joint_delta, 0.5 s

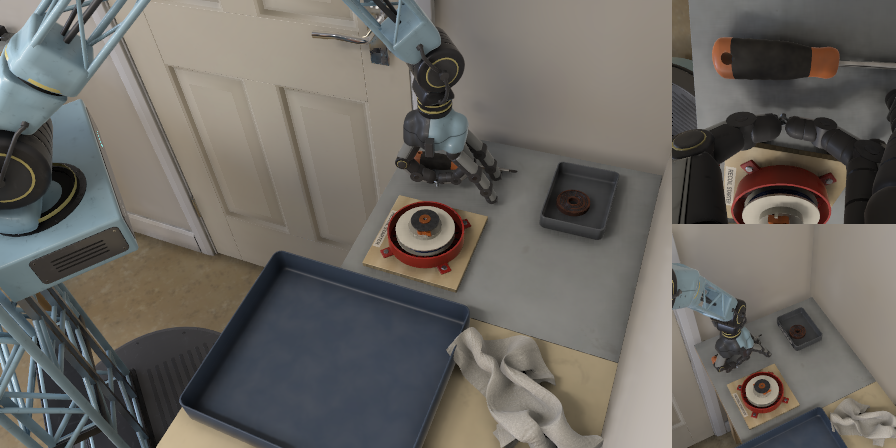R joints 9 47 -1 102 1 32 31, 722 -114 21, 0 0 -100, 76 -66 0, 3, tips 0 -15 158, 30 107 170, 0 11 160, -30 106 170. Torso joints 515. Base. Camera 276 -908 936, 19 65 -74, 90 -42 -14

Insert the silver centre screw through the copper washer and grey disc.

R500494500500500506500497t500503498i500499501m500497498r500499500 B500500500
